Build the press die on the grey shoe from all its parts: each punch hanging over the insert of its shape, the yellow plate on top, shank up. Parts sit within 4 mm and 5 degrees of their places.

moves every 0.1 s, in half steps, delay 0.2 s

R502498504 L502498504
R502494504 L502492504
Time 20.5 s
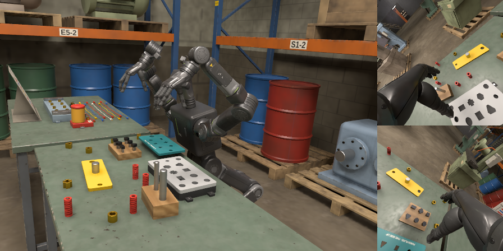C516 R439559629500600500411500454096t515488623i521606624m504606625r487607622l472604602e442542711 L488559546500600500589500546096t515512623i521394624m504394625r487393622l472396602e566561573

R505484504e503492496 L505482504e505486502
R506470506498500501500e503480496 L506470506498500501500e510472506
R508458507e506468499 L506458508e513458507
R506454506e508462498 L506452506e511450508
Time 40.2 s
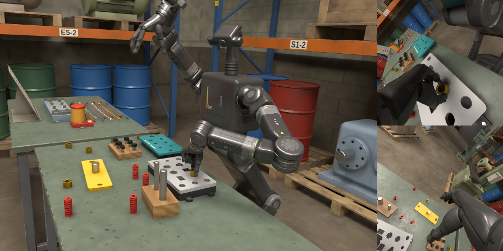C516 R467507552500600500413500450096t515488623i521606624m504606625r487607622l472604602e474495635 L516625545499600500526500404016t515475624i515434625m507455563r490457556l478458551e590584493

L499504503
L499508503
L501510502
L501508502
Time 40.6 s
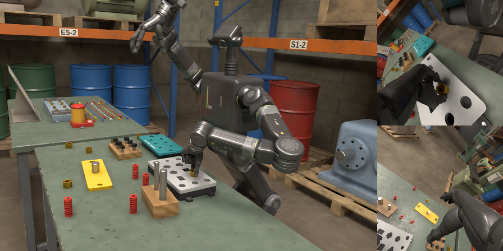C516 R467507552500600500413500450096t515488623i521606624m504606625r487607622l472604602e474495635 L516626545499600500526500404016t514475624i515434625m507455563r490457556l478458551e590584493

L499498503
hold
hold
L501498502
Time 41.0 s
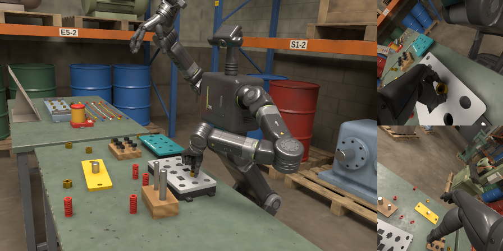C516 R467507552500600500413500450096t515488623i521606624m504606625r487607622l472604602e474495635 L516627545499600500526500403016t514475624i515434625m507455563r490457556l478458551e590584494

hold
hold
hold
Ri499500500m500496500
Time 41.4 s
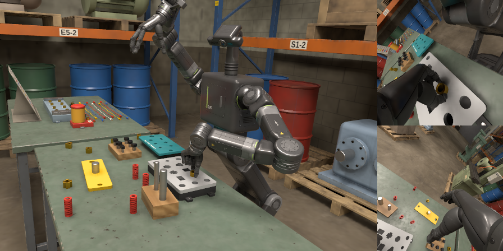C516 R467507552500600500413500450096t515488623i521606624m504606625r487607622l472604602e474495635 L516627545499600500526500404016t514475624i515434625m507455563r490457556l478458551e590584494

Ri497500500m500476497r500484501l500495502
Ri496500500m501449480r500456492l502471507
Ri495500500m502445456r502438465l506442491
Rm502466456r503452448l507442463
Rm501488473r502478457l505467455
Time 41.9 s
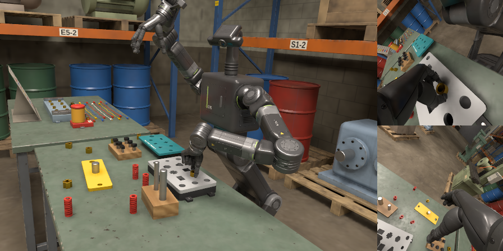C516 R467507552500600500413500450083t515488623i518605624m505566614r487575619l473586608e474495635 L516627545499600500526500404016t514475624i515434625m507455563r490457556l478458551e590584494

Rr501497480l501493467
Rm500499495r500500495l500500489
Rr500500498l501500498
Rr500501497l500500498
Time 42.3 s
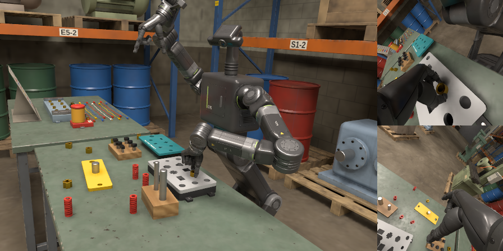C516 R467507552500600500413500450072t515488623i515605624m506544578r490539570l478539565e474495635 L516627545499600500526500404016t514475624i515434625m507455563r490457556l478458551e590584494

Rr500501497
R493508508t500504501i500490502l500500498 Lt501489498i502510498
R476532522500502500500t500510502i500485502r500500499 Lt500498500i500502500
R455558540500504500500t500511501i500484501 L499496503t500501500i500499500
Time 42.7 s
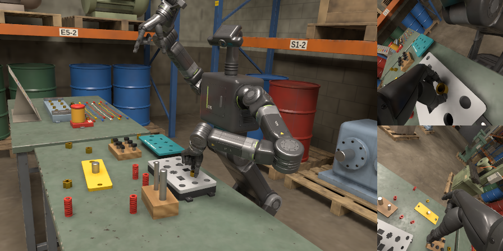C516 R467507552500600500413500450072t515488623i515605624m506544574r490540567l478539561e474495635 L516627545499600500526500404016t514475624i515434625m507455563r490457556l478458551e590584494

R438580554500506500500t500513500i500489500 Lt500502500i500499500
R430592560500506500500t500510500i500489500 L499484503t500502500i500499500
R429594558499506498500t500511500i500490500 L498458501t500502500i500498500
R432594559499506498500t500512500i500496500 L499430498t501505500i500494500m500501503r500501502l500501502
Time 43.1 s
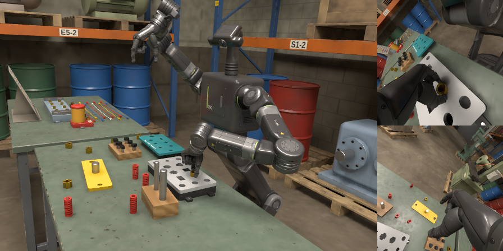C516 R459519559500600500412500453051t515500625i515588625m506544574r490540566l479539560e464500644 L516627545499600500526500404019t514477625i515432625m507455563r490457556l478458551e590584494

R434592558500506500500t500502500i500498500 L496414493500496500500i500494500m500501507r500501504l500501503
R432594559500508500500t500513499i501484498m500500498r500500498l500501498 L493406483499492498500t501503500m500502507r500503505l501503504
R432594559502506499500t500501500i500498500m500499500r500499500l500500499 L488408473499488498500m500500506r500501506l501501505
R430594560502506499500t500503500m500500501r500500501 L483412459502484499500i500499500m500500505r500500504
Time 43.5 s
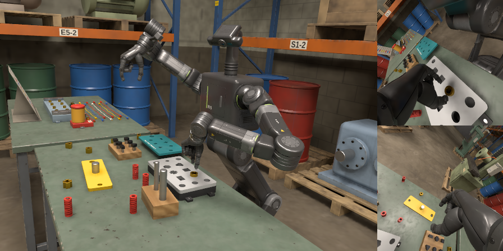C516 R442541572500600499410500457035t515512625i515579626m506544574r490540566l479539560e450514662 L515612543499600500528500404025t515482625i515426625m507456568r490458559l478459553e588579491

R430594560500506500500r500500501l500500501 L476420443502476499500r500499503l500500503
R432594559500506500500 L469432426500468500500r500500502
R432594559500506500500 L462446407499462498500l500500502
R432594559501508502500e494548553 L456464397499458498500r500501501
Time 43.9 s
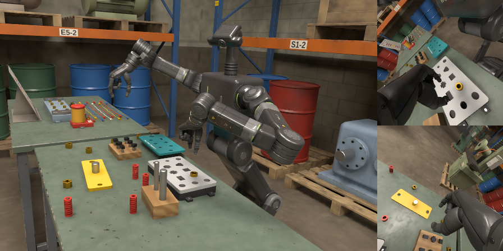C516 R429559583501600500408500461030t515516625i515577626m506544574r490540566l478539559e446524672 L512596535500600500539500408026t515482625i515425625m507457573r490459564l479461557e586574490

R432594559501508502500e498546551 L453480391498456501500r500501501
R431592557498506501500e499548546 L455492390498454501500
R432592559498506501500 L456498392498454501500r500500501
R432594559500506500500 L460500404498458501500
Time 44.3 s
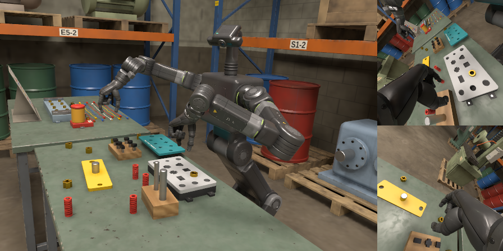C516 R414580595500600500406500465030t515516625i515578626m506544575r490540566l478539560e444535683 L503588514500600500564500423026t515482625i515425625m507457574r490460565l478461559e585571489

R432594559500506500500 L468500424497468499500
R430594560498508501500 L479500448497478499500
R434592558498508501500 L490500478
R435594557501506502500
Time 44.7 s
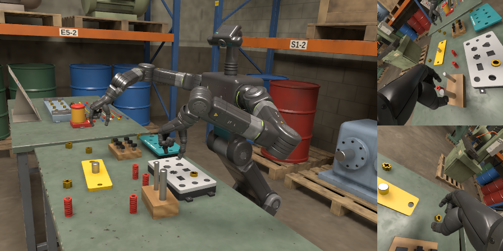C516 R398602609501600500405501470030t515516625i515578626m506544575r490540566l478539560e445547693 L494588492501600501585500447026t515482625i515425625m507457574r490460566l478461559e581570489

R441590552501506502500
R454584541
R476572522498502501500
R492554506e497520490
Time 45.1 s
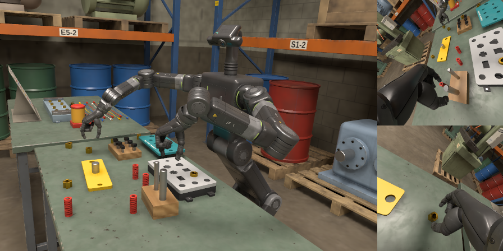C516 R385620619501600500403501474030t515516625i515578626m506544575r490540566l478539560e445554694 L493588490500600500586500449026t515482625i515425625m507457574r490460566l478461559e581570488

R501526502e499508494
Re497498495
hold
hold
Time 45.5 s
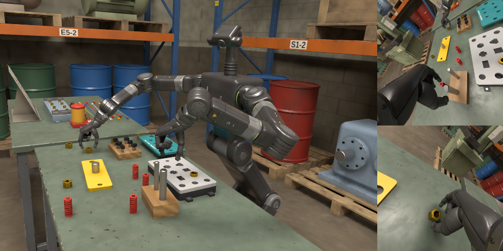C516 R382632622501600500403500475030t515516625i515578626m506544575r490540566l478539560e445558693 L493588490500600500586499449026t515482625i515425625m507457574r490460566l478461559e581570488

hold
hold
hold
R503496501
hold
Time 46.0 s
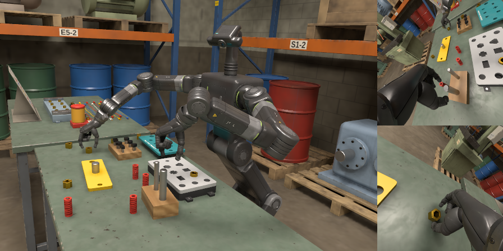C516 R382632622500600500403500475030t515516625i515578626m506544575r490540566l478539560e445558692 L493588490500600500586499449026t515482625i515425625m507457574r490460566l478461559e581570488

R501496502
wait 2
R503506501t500503500i500498500
R503512501500502500500t500506500i500495500
R503516501t500506500i500495500
R503512501t500505500i500495500
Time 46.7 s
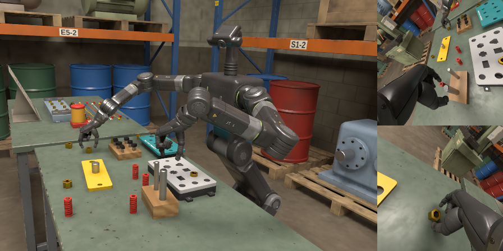C516 R382633622500600500403500475028t515517625i515577626m506544575r490540566l478539560e445558692 L493588490500600500586499449026t515482625i515425625m507457574r490460566l478461559e581570488

R503508501t500505500i500495500
Ri500495500
Rt500505500i500494500
Rt500505500i500494500
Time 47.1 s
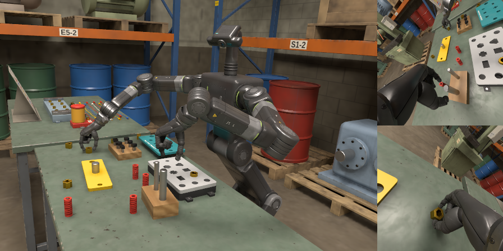C516 R382635622500600500403500476018t515524625i515571626m506544575r490540566l478539560e445559692 L493588490500600500586499449026t515482625i515425625m507457574r490460566l478461559e581570488

Rt500501499i500498499
Rt500507498i501492498m500500499r500500499l501500499
Rt501514496i502486496m500500497r500500497l501500497
R501492502t501518495i502483495
R504462500m500500497r500500497l501500497
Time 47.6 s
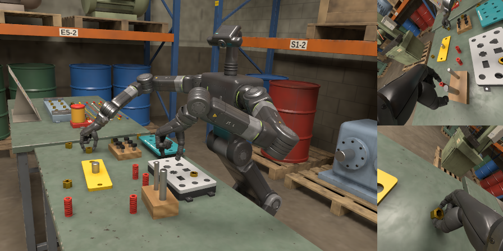C516 R382636622500600500403500476015t515526624i516568625m506544574r490540566l479539559e445559692 L493588490500600500586499449026t515482625i515425625m507457574r490460566l478461559e581570488

R510430497i502483495m500500497r500500497l501500498
R528412485501498502500m500500497r500500497l500500498
R552416474500496500500m500500497r500500497l500500498
R579438458500494500500
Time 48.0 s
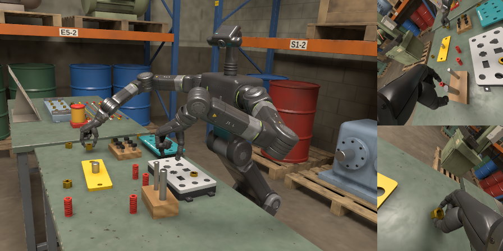C516 R384626621500600500403500476014t515527624i515567625m506544570r490540562l479539556e446555694 L493588490501600500586499449026t515482625i515425625m507457574r490460566l478461559e581570488

R600464444500492500500m500500497r500501497l500501498
R614484437500490500500
R617494435500490500500m500500497l500501498
R617498435501490497500m500500497r500501498e485494451
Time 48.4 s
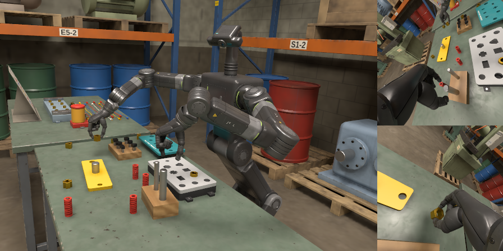C516 R401615611499600500404499471014t515527624i515567625m506544567r490540559l479540553e445552694 L493588490500600500586499449026t515482625i515425625m507457574r490460566l478461559e581570488

R615498436501492497500e484494440
R616498438500492500500e484498436
R616498438500490500500m500501499r499502499l500501499e485502426
R616500438499490498500e489506415
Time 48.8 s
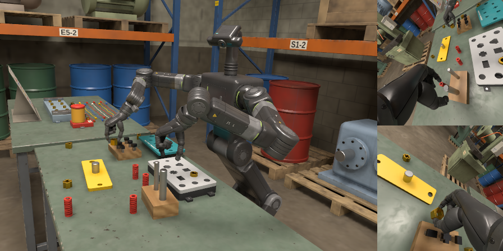C516 R425615597500600500406500465014t515527624i515567625m506544563r490541557l478541552e442551682 L493588490500600500586499449026t515482625i515425625m507457574r490460566l478461559e581570488

R615496436499490498500e492502404
R615498439500490500500 Le502498499
R615498439500492500500
R615494439500492500500
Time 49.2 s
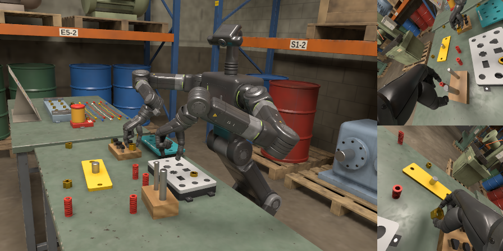C516 R450615583500600500409500458014t515527624i515567625m506545563r490543556l478542551e440552662 L493588490501600500586499449026t515482625i515425625m507457574r490460566l478461559e581570488

R613500440502490499500
R611502441500490500500
R602510445499492498500
R568528466
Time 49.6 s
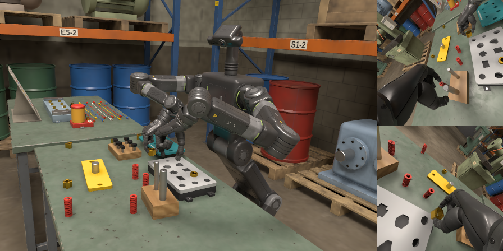C516 R471615572499600500412500453014t515527624i515567625m506545563r490543556l478542551e443553644 L493588490501600500586499449026t515482625i515425625m507457574r490460566l478461559e581570488

R530542488
R507532501
R501512502500498500500
R501498502
